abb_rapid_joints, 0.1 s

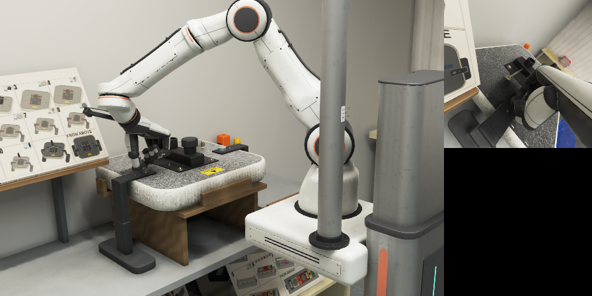R joints -36 27 96 -66 87 98, 585 204 264, 3 -4 -100, 35 -94 5, 0, tips 23 56 152, 27 74 154, 9 61 105, -14 57 94, -30 55 84. Torso joints 542. Base. Camera -692 1026 748, 72 -64 -27, -67 -74 -3
MoveAbsJ [-36.2,27.0,96.3,-65.6,87.3,98.4], vmax, fine, tool0;
g_MoveTo 0.0;
Set_thumb [23.5,55.8,152.3];
Set_index [27.1,73.5,154.3];
Set_middle [9.2,61.4,105.4];
Set_ring [-14.0,57.0,94.2];
Set_little [-30.0,55.1,84.4];
Set_torso [542.3];
Set_base [0.0,0.0,0.0];

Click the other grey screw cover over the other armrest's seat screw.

MoveAbsJ [-36.1,27.6,96.5,-65.5,87.2,98.3], vmax, fine, tool0;
Set_thumb [24.5,56.0,155.0];
Set_index [26.8,74.6,156.8];
Set_middle [9.1,61.6,104.9];
Set_ring [-14.1,57.5,93.6];
Set_little [-29.6,55.0,84.5];
Set_torso [541.0];
Set_base [0.2,-0.1,0.0];
